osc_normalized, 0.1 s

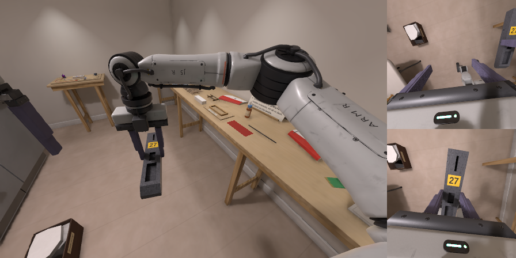R 480 2 212, 0 0 -100, -14 -99 0, 52. L 455 267 323, 0 0 -100, -1 -100 0, 128. Base. Head -19 36. Camera 153 -29 526, 77 -27 -58, -33 -94 0

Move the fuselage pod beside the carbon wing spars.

[0.000, 0.000, 0.000, 0.000, 0.000, 0.000, 0.21, 0.000, 0.000, 0.000, 0.000, 0.000, 0.000, -1.00, 0.051, 0.000, -0.010, 0.000, 0.000]
